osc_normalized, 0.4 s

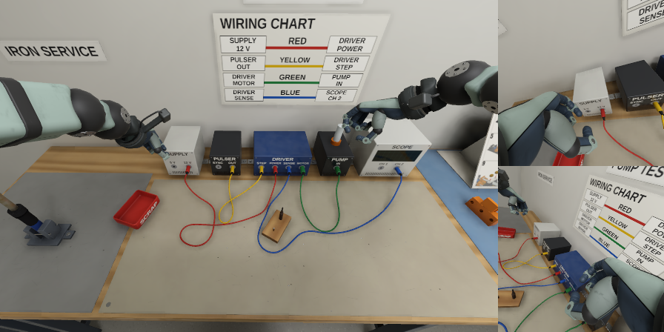R 539 -241 256, -18 40 -90, 91 42 0, 11, tips 14 22 90, 14 57 92, 6 36 62, -9 33 55. L 568 222 179, 5 -39 -92, -87 -47 15, 12, tips 15 -22 91, 14 -57 92, 5 -36 62, -8 -34 55. Base. Head 0 45. Camera 135 -1 568, 70 0 -71, 0 -100 0

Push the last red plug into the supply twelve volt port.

[0.000, 0.000, 0.000, 0.000, 0.000, 0.000, 0.71, 0.000, 0.000, 0.000, 0.000, 0.000, 0.000, 0.000, 0.000, 0.000, 0.000, 0.000, 0.000, -0.058, 0.029, 0.153, -0.014, -0.082, -0.431, 0.71, 0.000, 0.000, 0.000, 0.000, 0.000, 0.000, 0.000, 0.000, 0.000, 0.000, 0.000, 0.000, 0.000, 0.000, 0.000, 0.000, 0.000]
